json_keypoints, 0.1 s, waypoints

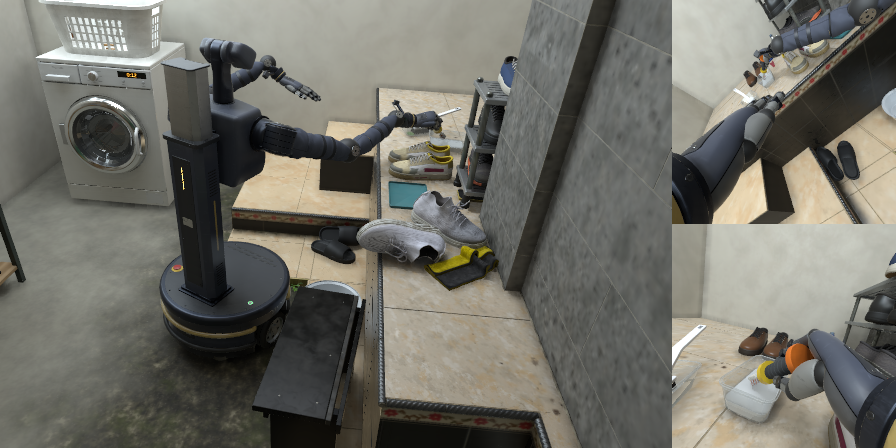R 839 -516 790, 71 -25 -66, 31 -73 61, 11, tips 15 33 124, 24 64 126, 6 54 124, -10 43 56, -22 41 51. L 605 65 816, 6 -19 -98, -32 93 -20, 30, tips 56 -104 74, 27 -144 97, 4 -153 102, -18 -145 97, -40 -123 85. Base. Camera -1231 -1170 1564, 75 40 -53, 51 -86 6
{"right": {"points": [754.3, -485.3, 868.5, 834.6, -504.3, 780.0, 844.1, -527.1, 799.0], "thumb": [14.8, 32.6, 123.7], "index": [24.0, 63.8, 126.0], "middle": [5.5, 53.9, 123.6], "ring": [-10.3, 42.9, 55.6], "little": [-21.9, 41.4, 50.6]}, "left": {"points": [597.5, 87.8, 934.1, 597.1, 88.1, 811.5, 612.9, 42.2, 821.4], "thumb": [55.8, -103.9, 74.3], "index": [27.0, -143.7, 96.9], "middle": [4.1, -153.1, 101.7], "ring": [-17.9, -145.4, 97.0], "little": [-39.7, -122.6, 85.1]}, "base": [0.0, 0.0, 0.000]}

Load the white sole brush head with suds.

{"right": {"points": [760.0, -488.0, 844.6, 842.1, -511.1, 759.7, 848.2, -525.7, 771.9], "thumb": [22.3, 64.6, 108.7], "index": [19.4, 33.4, 111.9], "middle": [5.6, 52.3, 122.8], "ring": [-10.7, 42.3, 55.9], "little": [-21.5, 41.4, 50.7]}, "left": {"points": [597.5, 87.0, 934.4, 597.0, 87.4, 811.8, 612.8, 41.4, 821.7], "thumb": [55.8, -104.3, 74.5], "index": [26.9, -143.7, 96.9], "middle": [4.1, -153.8, 101.9], "ring": [-17.9, -144.4, 97.6], "little": [-39.6, -122.3, 85.4]}, "base": [-0.9, 0.0, 0.000]}
